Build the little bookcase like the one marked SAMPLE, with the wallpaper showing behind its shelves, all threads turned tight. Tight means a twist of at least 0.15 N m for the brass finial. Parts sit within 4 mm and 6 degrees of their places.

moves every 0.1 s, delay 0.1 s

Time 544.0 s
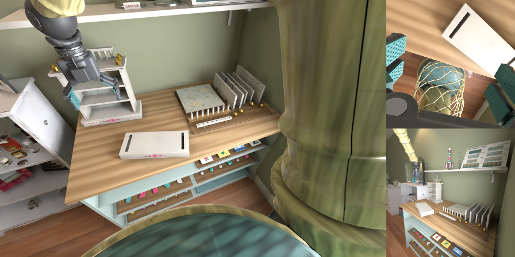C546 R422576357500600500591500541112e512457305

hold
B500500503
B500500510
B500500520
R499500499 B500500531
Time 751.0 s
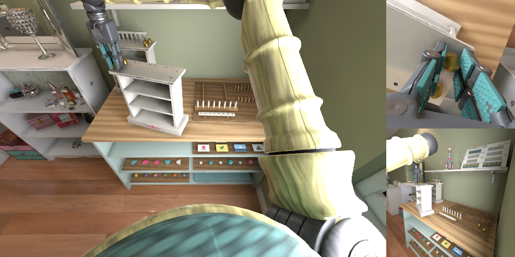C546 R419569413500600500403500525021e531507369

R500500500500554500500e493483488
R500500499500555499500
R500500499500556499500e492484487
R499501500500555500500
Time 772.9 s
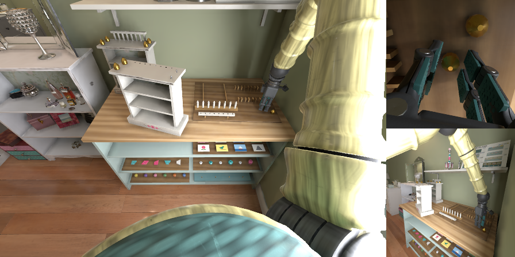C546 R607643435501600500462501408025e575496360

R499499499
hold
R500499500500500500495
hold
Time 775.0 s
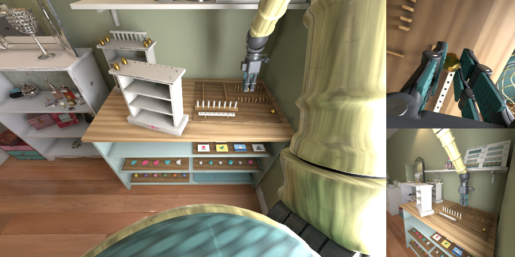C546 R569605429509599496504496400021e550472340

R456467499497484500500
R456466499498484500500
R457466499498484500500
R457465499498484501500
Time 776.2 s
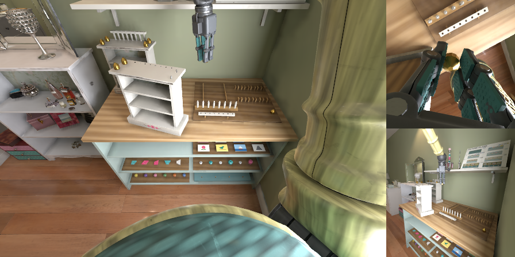C546 R510565423508600497571492430021e537459319

R454488474500483504500e503493486
R456493472500484505500
R459498471501485505500
R469500476501488503500
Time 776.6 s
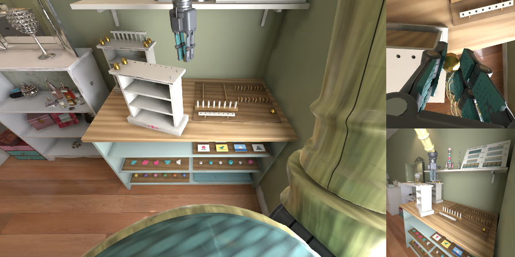C546 R491560412503600499587497450021e537456313

R479502483500488502500
R490502492499474502500
R498501498499456501500e540507520
R502500501500448501500
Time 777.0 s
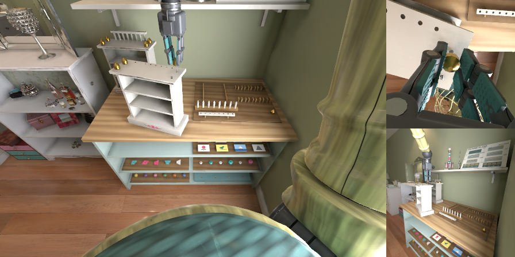C546 R483561406500600500598500481021e540455311

R501500501500447501500
R499499500500447500500
R499499499500446500500e539519526
R500499500500446500500
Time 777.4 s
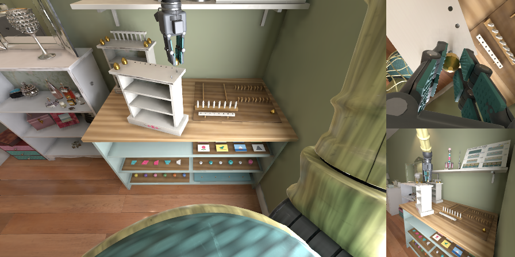C546 R483561406500600500581500558021e558460322

R501500500500446500500
R499499500500447500500e531523525
R499500499500446500500
R500500500500446501500
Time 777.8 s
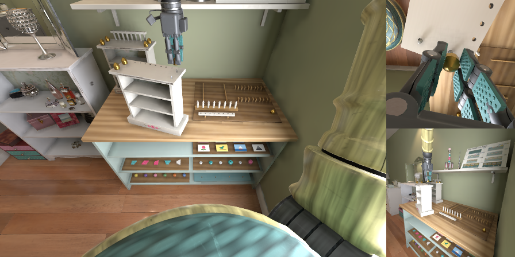C546 R483561406500600500524500597021e573470333

R500500500500446501500
R500499500500446500500e520526521
R499499499500447500500
R500500500500447500500
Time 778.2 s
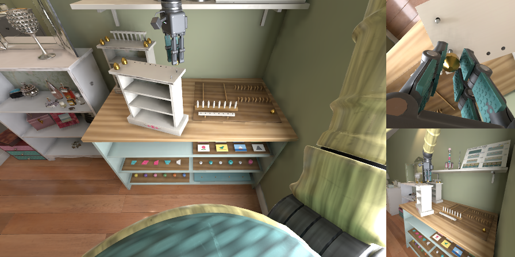C546 R483560406500600500437500578021e583480342

R500500500500446500500e513523518
R499499499500446500500
R499500499500450500500e510521515
R500500499500469500500
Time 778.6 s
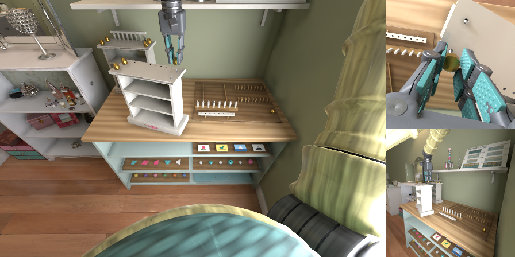C546 R483561406500600500402500518021e589490350

R500500500500489500500
hold
hold
hold
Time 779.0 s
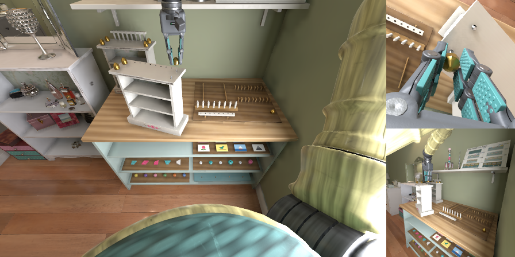C546 R483561406500600500401500490021e590494352

hold
R500504499
R499509499500500499500
R499512499
R500511500
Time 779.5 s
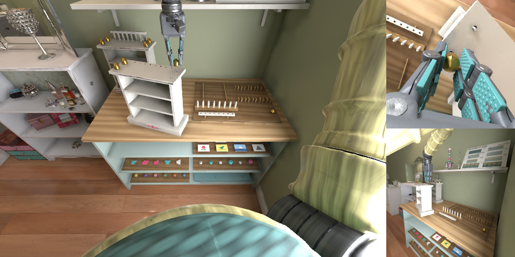C546 R483563406500600500400500490021e590494352

R500509500
R500507499
R499506499
R499505500500504500500
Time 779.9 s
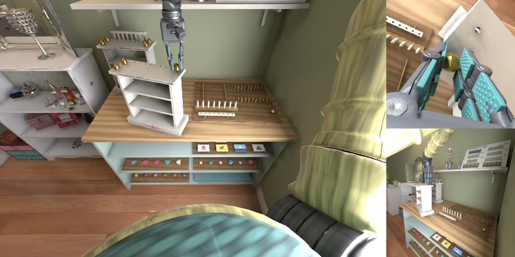C546 R483567406501600500401501490021e590495353

R500503500500522500500e497494496
R500502499500542500500
R499502499501552500500e490480487
R499502499500555500500
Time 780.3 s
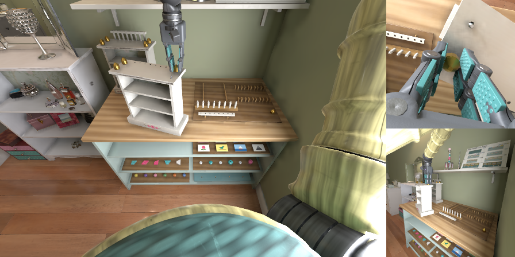C546 R483568406500600500402500522021e588492351

R500502499500555500500
R500502499500554500500e483477482
R500502499500555499500
R500502499500555499500e478476481
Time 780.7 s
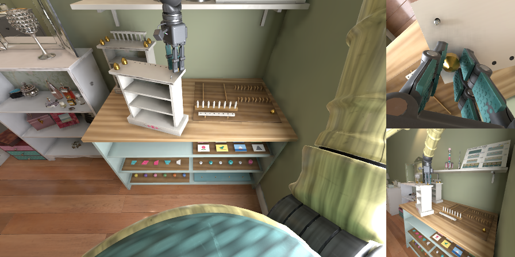C546 R483568406500600500441500580021e582482344

R499502499500554500500
R500502499500554500500
R500503499500555500500
R500503499500555499500e468478477
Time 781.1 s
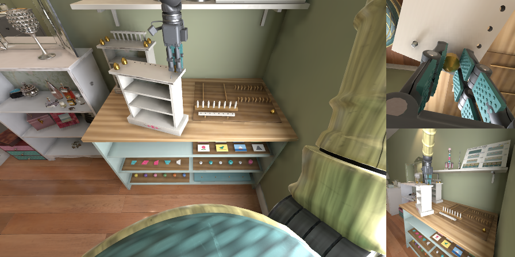C546 R483568406500600500527500596021e572471335

R499503499500554499500
R500503499500554500500
R500503499500555500500
R500503499500555499500e458484476
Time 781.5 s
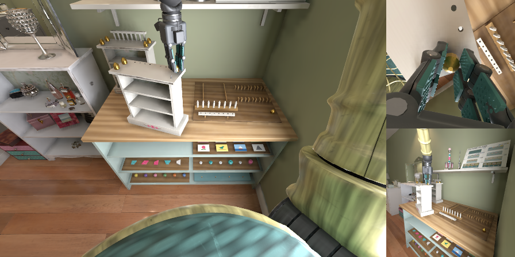C546 R483568406500600500589500546021e558462325

R500503499500555499500
R500504499500555499500
R499504499500554499500
R499504499500554499500e453496479
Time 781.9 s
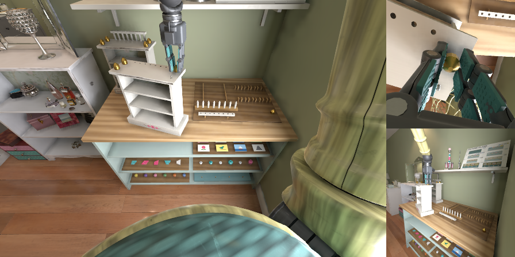C546 R483568406500600500594500467021e539456314

R500504499500555500500
R501504499500555500500
R500504499500555499500
R499504499500552499500
